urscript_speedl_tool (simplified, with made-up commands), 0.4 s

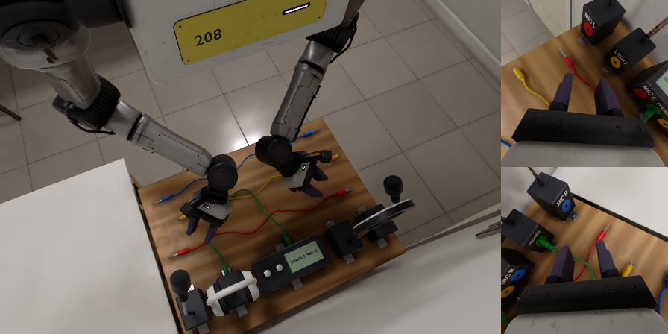R -125 822 183, -34 62 -70, -90 0 44, 39. L 184 822 312, 73 62 -28, -36 0 -93, 39. Base. Camera 910, 0 91 41, 100 0 0

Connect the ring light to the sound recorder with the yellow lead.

right: speedl(in_tool([-0.029, 0.054, -0.035, -0.51, 0.06, 0.38]), a=5)
right: rq_move(149)
left: speedl(in_tool([0.012, -0.115, 0.018, 0.55, 0.07, -0.42]), a=5)
left: rq_move(148)
set_base([0.000, 0.000, 0.000])
